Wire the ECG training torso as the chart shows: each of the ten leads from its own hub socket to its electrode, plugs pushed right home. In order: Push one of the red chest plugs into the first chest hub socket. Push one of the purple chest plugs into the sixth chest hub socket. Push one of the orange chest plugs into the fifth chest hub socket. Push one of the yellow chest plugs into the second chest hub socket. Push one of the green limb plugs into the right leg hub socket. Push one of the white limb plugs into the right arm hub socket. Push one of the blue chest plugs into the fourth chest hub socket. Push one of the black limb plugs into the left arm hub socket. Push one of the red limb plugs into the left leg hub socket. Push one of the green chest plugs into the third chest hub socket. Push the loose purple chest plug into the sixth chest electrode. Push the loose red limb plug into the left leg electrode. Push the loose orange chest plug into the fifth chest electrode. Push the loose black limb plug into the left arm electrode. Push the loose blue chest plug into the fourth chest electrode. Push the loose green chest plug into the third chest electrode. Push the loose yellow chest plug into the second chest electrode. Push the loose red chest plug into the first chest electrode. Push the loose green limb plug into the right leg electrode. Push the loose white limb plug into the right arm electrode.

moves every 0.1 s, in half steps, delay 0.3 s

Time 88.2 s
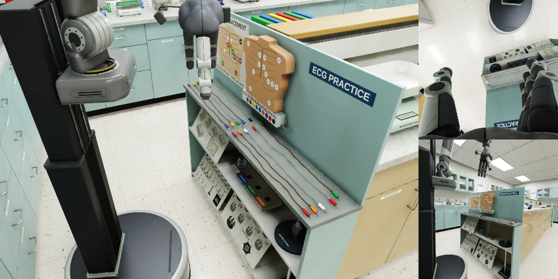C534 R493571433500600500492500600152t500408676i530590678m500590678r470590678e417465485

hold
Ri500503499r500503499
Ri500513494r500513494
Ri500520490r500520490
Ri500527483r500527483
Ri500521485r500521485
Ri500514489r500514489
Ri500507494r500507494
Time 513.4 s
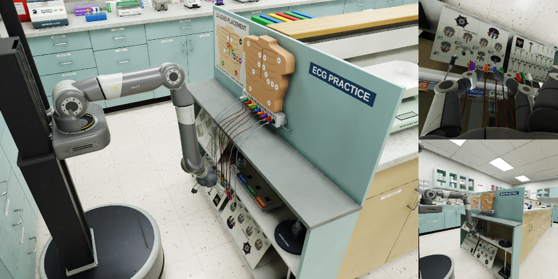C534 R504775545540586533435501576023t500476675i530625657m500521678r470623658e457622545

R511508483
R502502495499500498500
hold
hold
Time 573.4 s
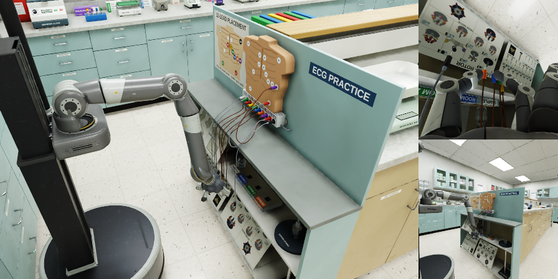C534 R507781549531586541417503556022t500477676i530623659m500522678r470625656e457630543

R517504525
hold
R504500503
hold
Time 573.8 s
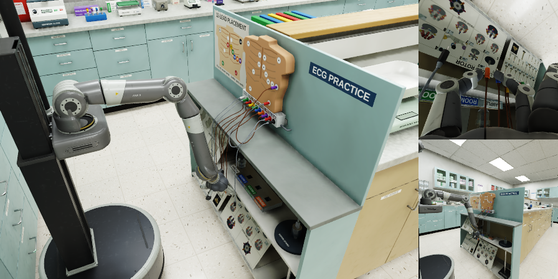C534 R512783555531586541417503556022t500477676i530623659m500522678r470625656e457633545

hold
hold
R500502500501512502500t500505500i500502498m500495500
R501502502502522504500
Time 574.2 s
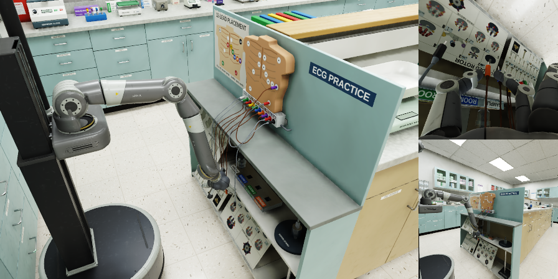C534 R513783556531586541417503556022t500477676i530623659m500522678r470625656e457633545

Rt500505500m500495500
R502500499500504500500t500505500m500495500
Rt500505500m500495500
R500500500t500502500m500498500
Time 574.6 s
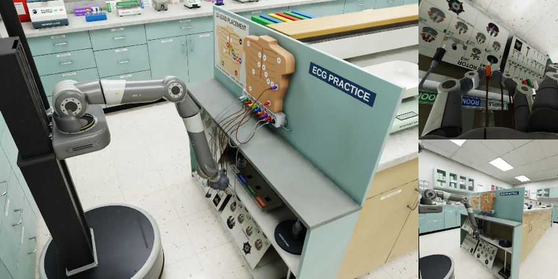C534 R513783556533586538423501564013t500481676i530622659m500517678r470625656e457632545

Rt500510496i500501499m500484493r500498502
Rt500520490i500497502m500469483r500494505
Rt500528485i500494505m500459474r500491508
Ri500493506m500460475r500492506
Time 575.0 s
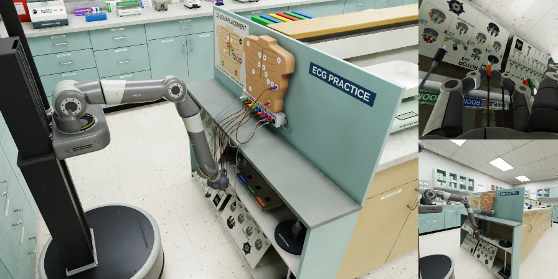C534 R513783556534586538423501564008t500484676i530622660m500515678r470625657e457632545

Ri500494504m500459476r500492506
Ri500495503r500492506
Ri500495503r500492505
Ri500493504r500492505
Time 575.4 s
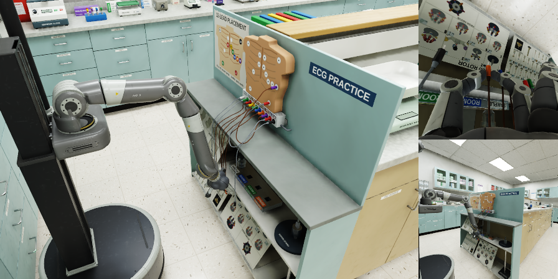C534 R513783556534586538423501564005t500485675i530612667m500514677r470615665e456632545

R498498496i500492504r500494504
R488492486i500493504r500493504
R474480473502502499500i500494503m500459475r500495503e502478499
R457458470504506500500i500494503r500497501e501452502
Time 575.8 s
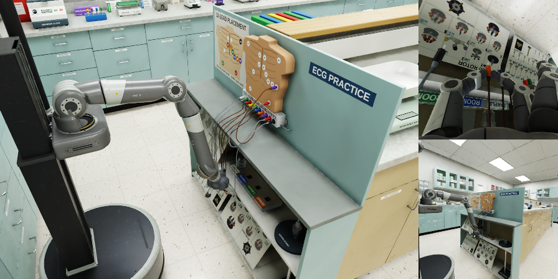C534 R513783556533586538423501564005t500485675i530604672m500514677r470606671e457632545

R443438478505512502500r500498501
R441422499508518503500
R442412519511522503500i500498501r500497501
R445408529511524503500
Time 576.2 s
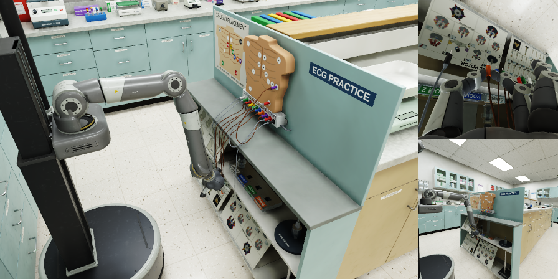C534 R503772550536585538428499570005t500485675i530597676m500514677r470600674e457622546

R446410531511524503500
R450410533514526501500i500499500r500497501
R457412530518528500500
R470422525521530498500
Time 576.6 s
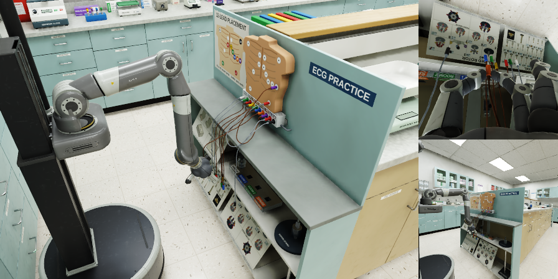C534 R492754555541583538440493580005t500485675i530595676m500514677r470597675e452601548

R484434522522530495500
R491442518522528495500
R495448516524528494500
R497450515523530492500
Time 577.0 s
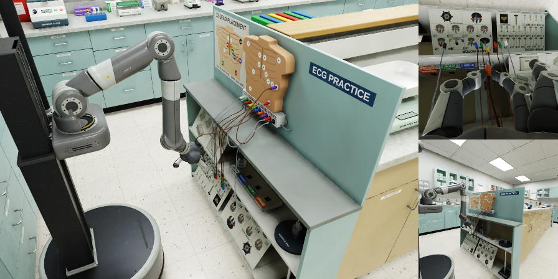C534 R485735561553575539462479590005t500485675i530594676m500514677r470595676e447586547

R498450517523530492500
R498450517523528492500
R499452514525528491500
R499450516525530491500
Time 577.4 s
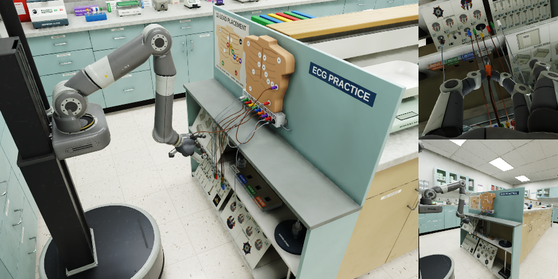C534 R484725563564567538479467592005t500485675i530594676m500514677r470595676e446580543

R498450517523530492500
R498452517523530492500
R499450516523530492500
R499450516523530492500
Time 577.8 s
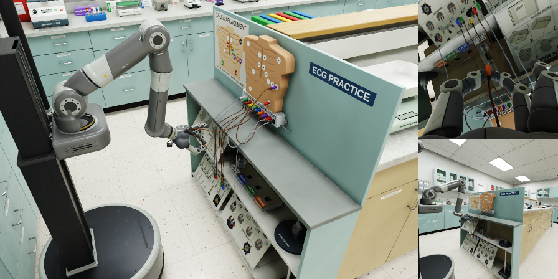C534 R484714566575557534497452587005t500485675i530594676m500514677r470595676e444576541

R498450517525528491500
R501446515525528491500
R506444511525528491500
R512440505525526491500
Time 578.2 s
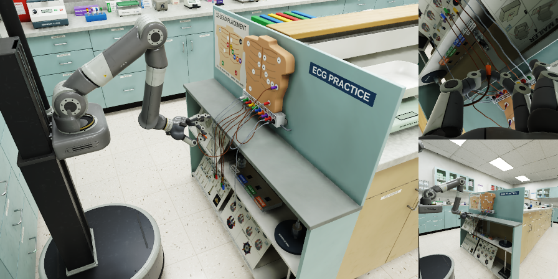C534 R484701570585546524515435574005t500485675i530594676m500514677r470595676e442573542

R519436501527524491500
R527432495529522487500
R534430487529520487500e485472476
R538428482529518487500e484468470
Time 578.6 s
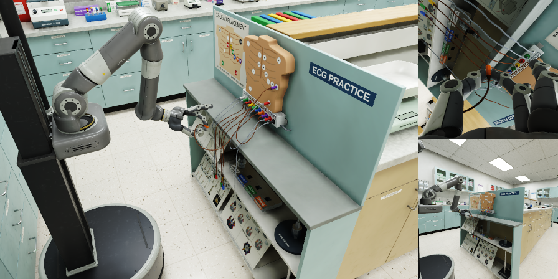C534 R486689571591538516523422558005t500485675i530594676m500514677r470595676e437566541

R540426481531518486500e482468474
R539426484531518486500e479470477
R539426484531518486500e477470478
R540426481531518486500e475472479
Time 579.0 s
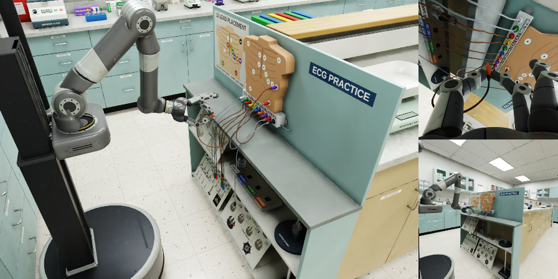C534 R495672567596526509522409535005t500485675i530594676m500514677r470595676e433559535

R539426484529516487500e475474479
R543428482529518487500
R547428482529518487500
R559436483527516486500
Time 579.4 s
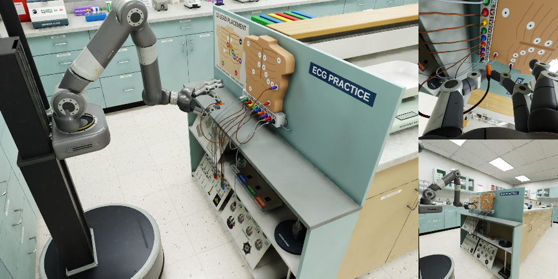C534 R503656563599516501515402509005t500485675i530594676m500514677r470595676e427552530

R571444485521512489500
R582462489514508493500
R583476490509506495500
R584486492505504497500
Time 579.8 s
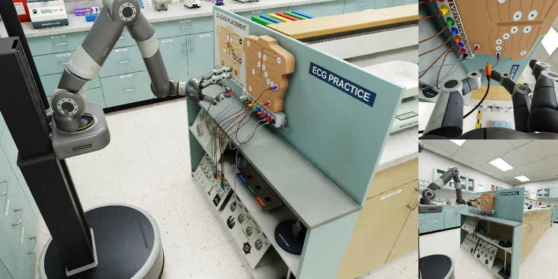C534 R517641559599507492506401488005t500485675i530595676m500514677r470595676e424548527

R582490493504500495500e531524486
R577494496e533526485
R569500498500500500500
R555500505
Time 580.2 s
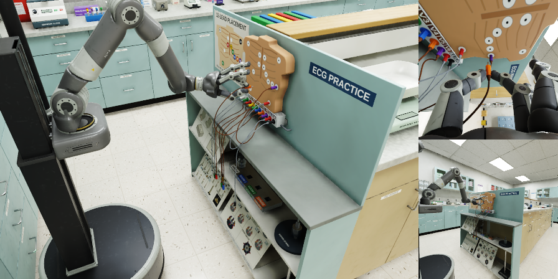C534 R535637557599504488502402482005t500485675i530595676m500514677r470595676e429552525

R539500509
R521502505
Rt500524488i500499500m500462478
Rt500519491i500497501m500469484r500496502
